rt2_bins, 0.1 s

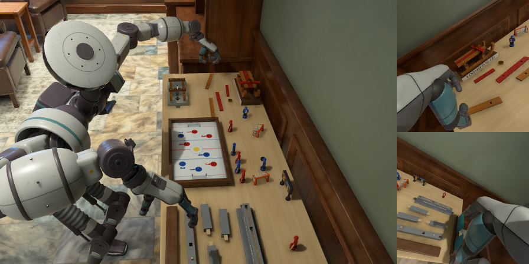R 543 -400 351, 0 0 -100, 100 0 0, 119, tips 21 -14 152, 30 130 154, 6 130 155. L 483 974 127, 1 -9 -100, -100 -6 0, 21, tips 24 -29 133, 25 -87 135, 9 -55 93. Base. Camera 711 -965 1127, -12 77 -63, 99 16 2

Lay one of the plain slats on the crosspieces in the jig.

0 128 128 128 128 128 128 0 128 128 128 128 128 128 128 128 128 131 131 115 128 129 122 209 128 128 128 128 128 128 128 128 128 128 128 128
